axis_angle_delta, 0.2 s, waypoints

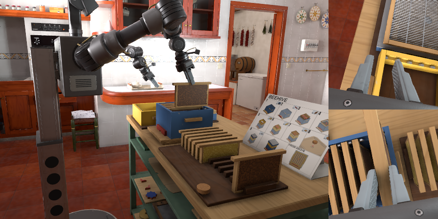R 574 -276 325, 42 -5 -91, -13 -99 0, 19. L 630 267 236, 61 -8 -79, -13 -99 0, 30. Base. Camera -128 -1323 470, 45 86 -23, 89 -46 1

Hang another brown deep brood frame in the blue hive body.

right position: 0.2 4.3 -0.1; rotation: -0.30 -0.11 0.95 0.6; gripper: 0.0
left position: 0.0 0.1 0.0; rotation: 0.35 -0.13 -0.93 0.8
base: 0.0 0.0 -0.1
